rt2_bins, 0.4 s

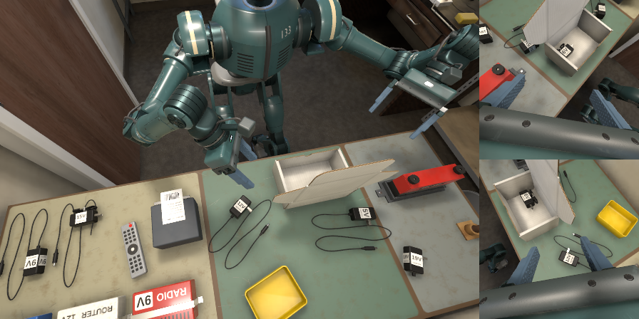R 513 -153 208, 36 50 -79, 91 -36 19, 69. L 460 262 197, 32 -53 -79, -87 -49 -3, 110. Base. Camera 706 -229 679, -43 11 -90, 24 97 1

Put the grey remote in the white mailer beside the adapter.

0 132 52 134 127 138 92 94 128 128 128 128 128 128 0 128 128 128
